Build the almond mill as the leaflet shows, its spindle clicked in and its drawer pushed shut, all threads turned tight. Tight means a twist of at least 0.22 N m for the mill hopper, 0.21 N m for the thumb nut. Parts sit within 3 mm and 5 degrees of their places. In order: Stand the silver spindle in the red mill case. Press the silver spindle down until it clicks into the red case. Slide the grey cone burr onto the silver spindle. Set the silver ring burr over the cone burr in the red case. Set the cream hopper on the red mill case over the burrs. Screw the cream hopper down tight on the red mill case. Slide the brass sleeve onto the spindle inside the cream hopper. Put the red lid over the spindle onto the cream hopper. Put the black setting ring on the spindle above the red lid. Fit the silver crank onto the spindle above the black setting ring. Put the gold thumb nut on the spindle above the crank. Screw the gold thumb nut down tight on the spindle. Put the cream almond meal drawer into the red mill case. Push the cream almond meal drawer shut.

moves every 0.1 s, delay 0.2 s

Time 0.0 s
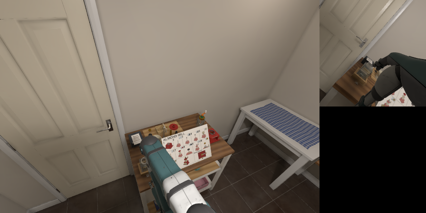C538 R494731334477588540464454581096t515488623i521606624m504606625e492635348 E475538

hold
R493497499499498500500
R483491497498494501500
R473486495496491501500
R466482493494490501500
R460480493493489502500
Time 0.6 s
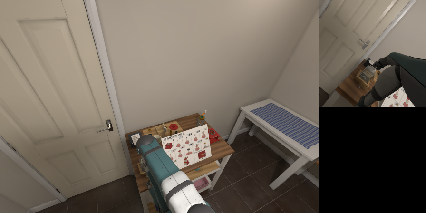C538 R489729333474589537460455580096t515488623i521606624m504606625e488632347 E475538

R456478492491490502500
R455477492490491501500
R454476492489492501500
R454477491488493500500
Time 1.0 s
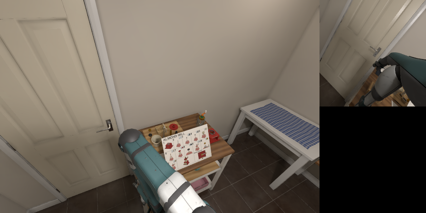C538 R469719330467592519447465577096t515488623i521606624m504606625e472605334 E475538

R454477491488494499500
R454476491489495499500
R454476491489496498500
R454477491489497498500
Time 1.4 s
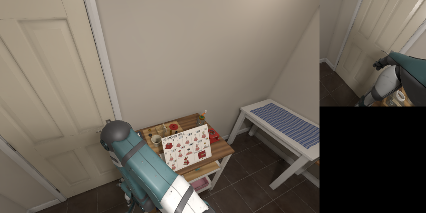C538 R449709325467594500440479577096t515488623i521606624m504606625e470580317 E475538

R454477492490498498500
R455478492491498497500
R456479491493498497500
R460480491494498498500
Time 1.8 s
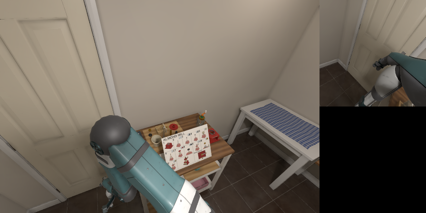C538 R429699321471594485437493577096t515488623i521606624m504606625e474565304 E475538

R464482492496498498500
R475488495497498499500
R489495497
hold
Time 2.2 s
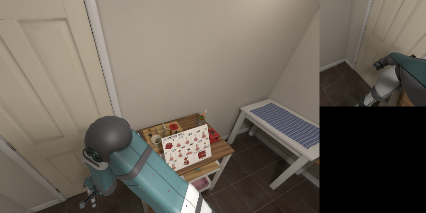C538 R414692318474594478435500576096t515488623i521606624m504606625e476560298 E475538

hold
R501500500500500500500
hold
hold
B500500496
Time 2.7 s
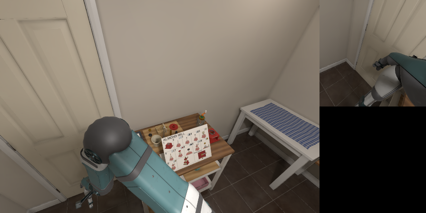C538 R413691318474594478435500576096t515488623i521606624m504606625e476560297 E475538

B500500489
B500500480
B500500473
R501500501 B500500466
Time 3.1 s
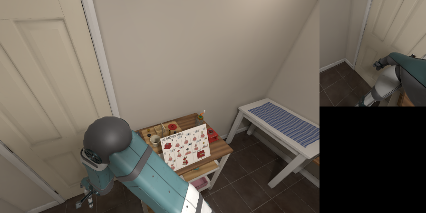C538 R413691318474594478435500576096t515488623i521606624m504606625e476560297 E475538

B500500459
R500500501 B500500453
B500500447
B500500441
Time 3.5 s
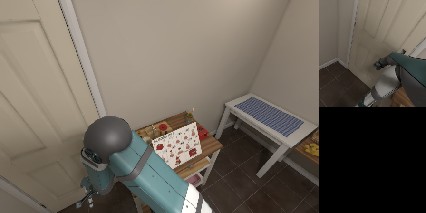C538 R414691318474594478435500576096t515488623i521606624m504606625e475560297 E475538

B500500436
B500500432
R501500501 B500500428
B500500424
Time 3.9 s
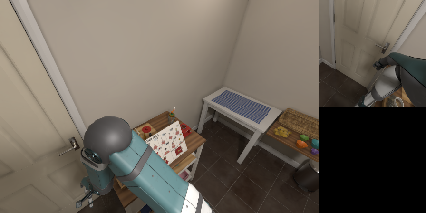C538 R413691318474594478435500576096t515488623i521606624m504606625e475560296 E475538

B500500421
B500500419
B500500418
B500500418
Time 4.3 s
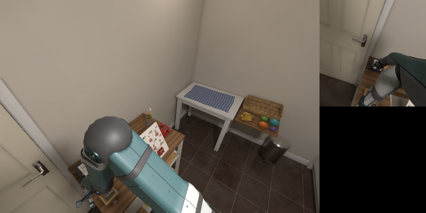C538 R414691318474594478435500576096t515488623i521606624m504606625e475560296 E475538

B500500418
B500500418
B500500419
B500500421
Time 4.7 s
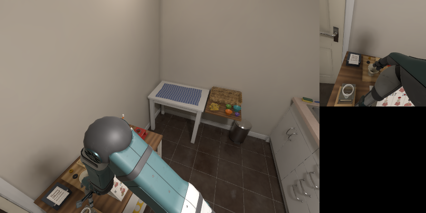C538 R413691318474594478435500576096t515488623i521606624m504606625e476560298 E475538

B500500424
B500500428
B500500432
B500500436
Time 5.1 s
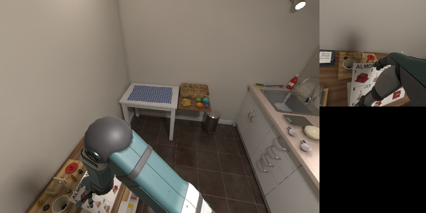C538 R413691318474594478435500576096t515488623i521606624m504606625e476560298 E475538

B500500442
B500500448
B500500453
R500499499 B500500460
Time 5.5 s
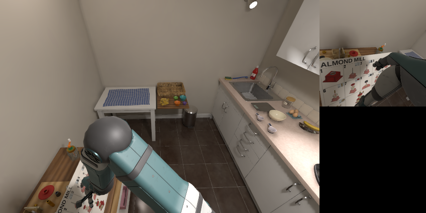C538 R413691318474594478435500576096t515488623i521606624m504606625e476560298 E475538

B500500467
B500500474
B500500481
R500500500 B500500489
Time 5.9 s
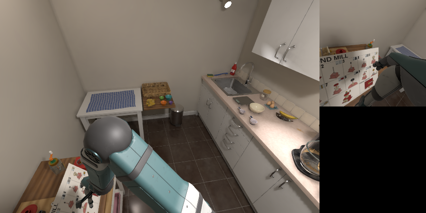C538 R413691318474594478435500576096t515488623i521606624m504606625e475560297 E475538

hold
R500500499 B505500498
B513500497
B522500495
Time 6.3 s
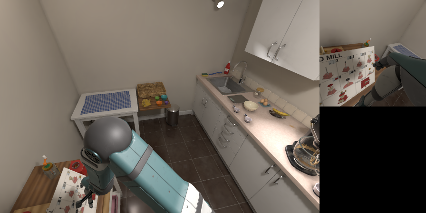C538 R413691318474594478435500576096t515488623i521606624m504606625e476560297 E475538

B530500493
B538500491
B545500489
B550499487
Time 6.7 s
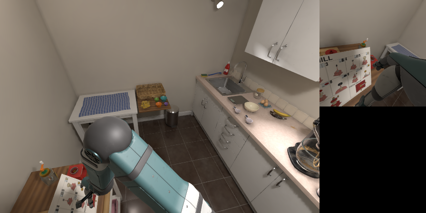C538 R413691318474594478435500576096t515488623i521606624m504606625e476560298 E475538

B556499485
B561499486
B565499486
B567499484
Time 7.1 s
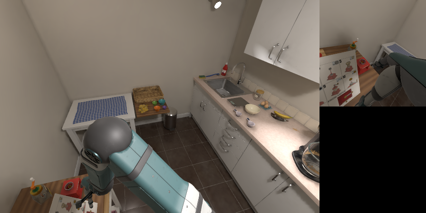C538 R413691318474594478435500576096t515488623i521606624m504606625e476560298 E475538

B569499484
B570499483
B569499483
B567499484
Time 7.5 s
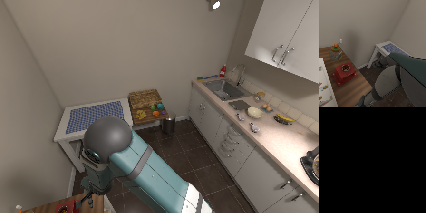C538 R413691318474594478435500576096t515488623i521606624m504606625e477560294 E475538

B564499485
B561499486
B556499487
B550499488
